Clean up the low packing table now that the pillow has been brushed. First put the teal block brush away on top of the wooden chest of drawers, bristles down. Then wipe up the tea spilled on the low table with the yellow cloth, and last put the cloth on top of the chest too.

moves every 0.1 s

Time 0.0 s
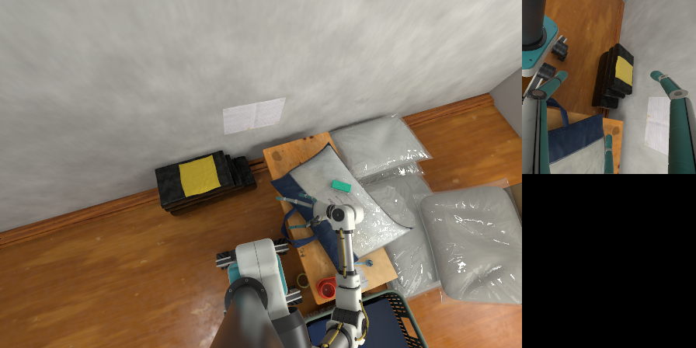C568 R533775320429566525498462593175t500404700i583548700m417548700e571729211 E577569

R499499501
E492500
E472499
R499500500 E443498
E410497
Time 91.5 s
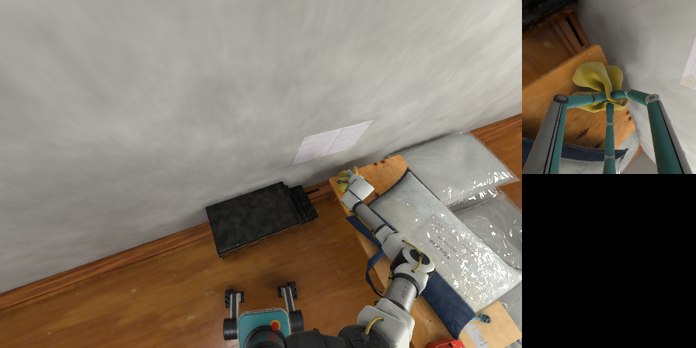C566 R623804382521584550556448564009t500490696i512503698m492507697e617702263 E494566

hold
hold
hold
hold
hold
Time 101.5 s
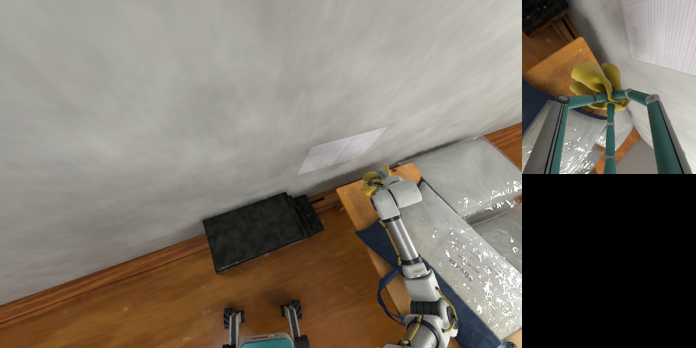C566 R632740353524584548561448560008t500492696i512503698m493508697e624703229 E494566

R513432488499503500500
R513433487499503500500
R513432487500504500500
R514433487499504500500
R515433487500504500500
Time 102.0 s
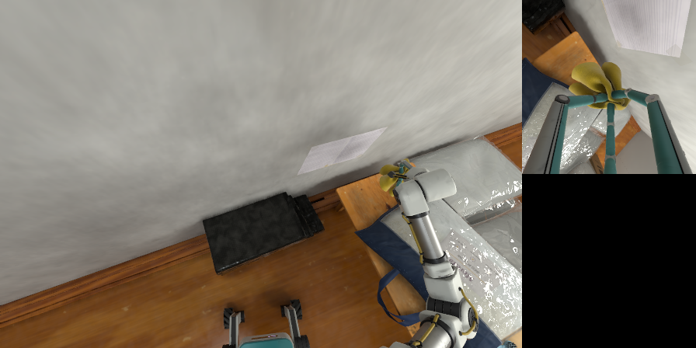C566 R638712348527584547564448557008t500491696i512503698m493508697e631693232 E494566

R514433487499503500500
R515433486499503500500e512467511
R514432486499503500500e518454505
R515433486500504500500e523443497
R515432486500504500500e521440495
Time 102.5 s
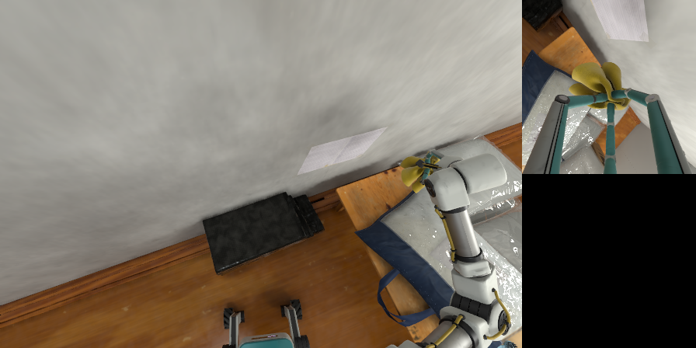C566 R644685343529585545566448555008t500491697i512503698m493508697e637676235 E494566

R515433485500504500500e515447498
R515434486499504500500e509453502
R514438486e504463506
R513443487500503500500e501469508
R510455489e500477507
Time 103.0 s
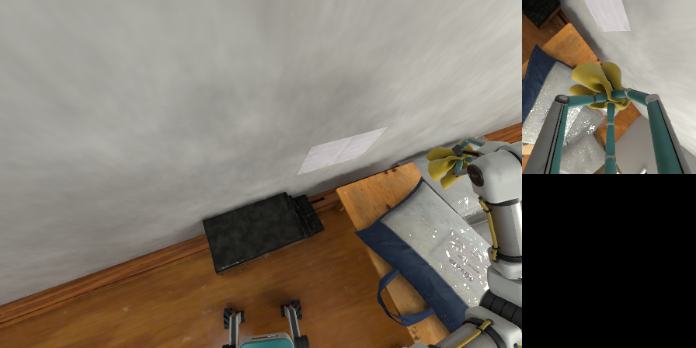C566 R651659337531585543569449552008t500491697i513503698m493508697e641656236 E494566

R507467492501502500500e499485506
R503481495e499493504
R501490498500501500500e498498505
hold
hold
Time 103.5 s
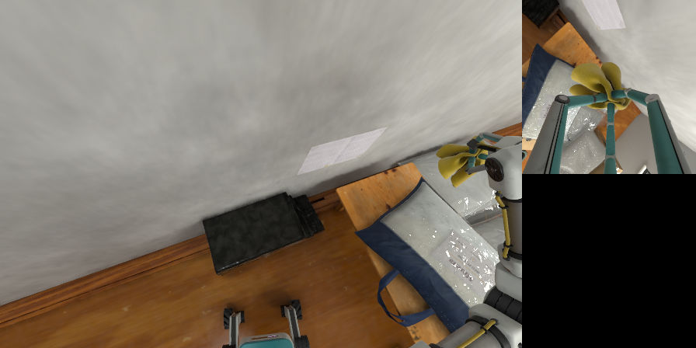C566 R653653336531585542570449551008t500491697i513503698m493508697e641652237 E494566

hold
hold
hold
hold
hold
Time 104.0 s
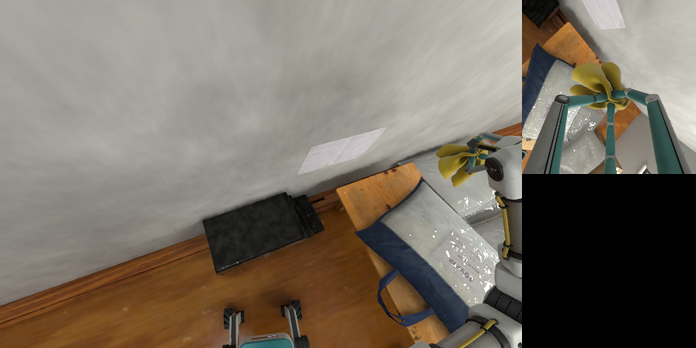C566 R653653336531585542570449551008t500491697i513503698m493508697e641652237 E494566

hold
hold
hold
hold
B498498497
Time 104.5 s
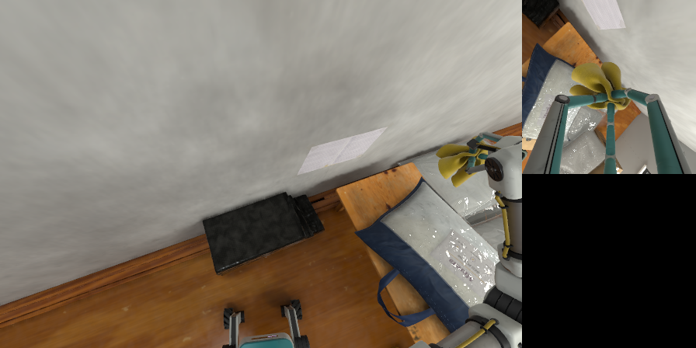C566 R653653336532585542569449551008t500491697i513503698m493508697e641652238 E494566

B492493488
B485487477
B477480467
B470474456
B463469447
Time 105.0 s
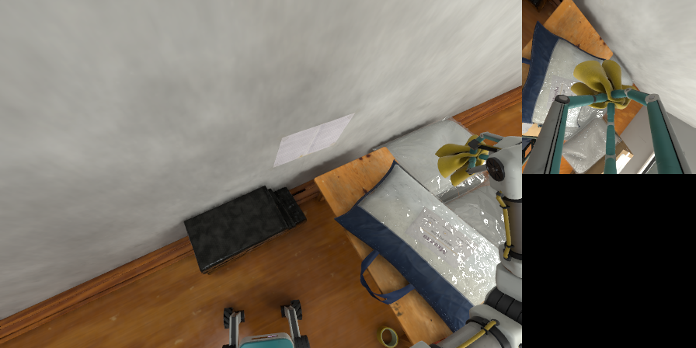C566 R654653336532585542569449551008t500491697i513502698m494508697e640652241 E494566

B457466438
B452463432
B449460426
B446458422
B444457419
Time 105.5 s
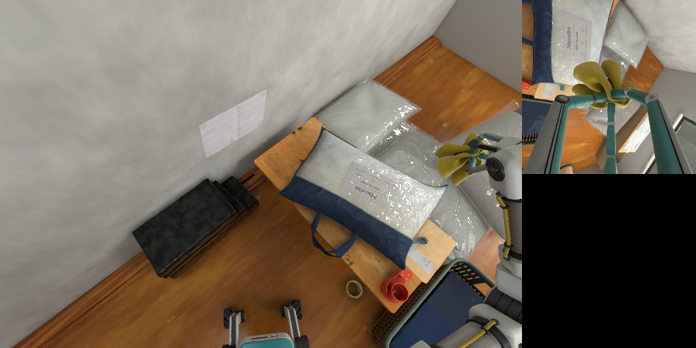C566 R653653336531585542570449551008t500491697i513501698m495508697e636652243 E494566

B443456419
Ri472490489 B444456420
B446458422
B449460426
Rt500516494 B452463432
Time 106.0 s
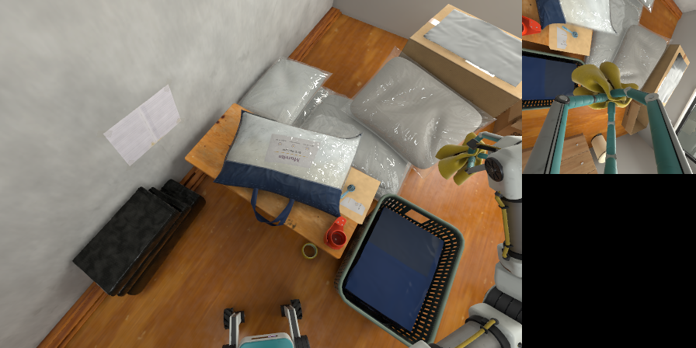C566 R652653336531585542570449551008t500491697i514500698m496509697e635652243 E494566

B457466439
Rm518483490 B464471447
B471476456
B478481466
B485487477
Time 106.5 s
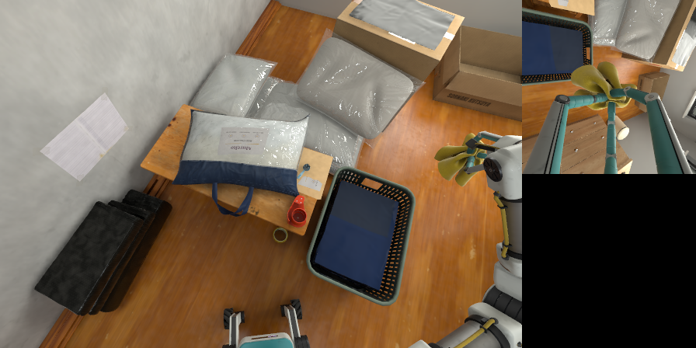C566 R651653336531585543570449551008t500491697i514500698m496508697e637652240 E494566

B493493489
Rt500517494 B498495494
Ri471492489 B500491489
B500482479
Rm518483489 B499471469
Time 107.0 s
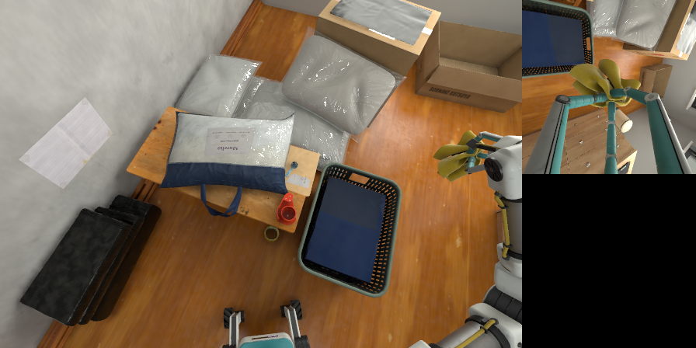C566 R654652336532585542569448551008t500491697i514500698m497509697e641652239 E494566

B498462459
B498455450
B497449442
B496444435
B494440430
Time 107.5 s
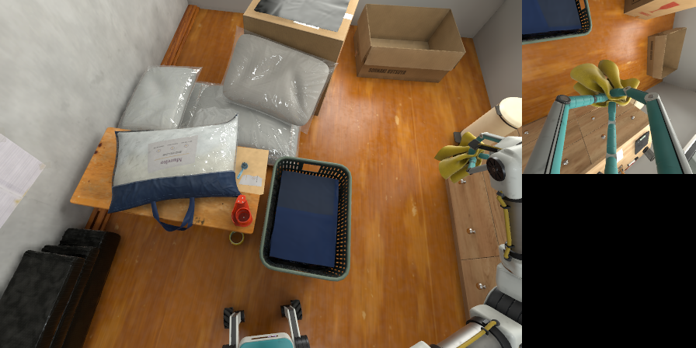C566 R655653336532585542570449551008t500492697i514499698m497509697e638652240 E494566

B494437427
B494435424
Ri470492489 B494434423
B494434424
B494436427
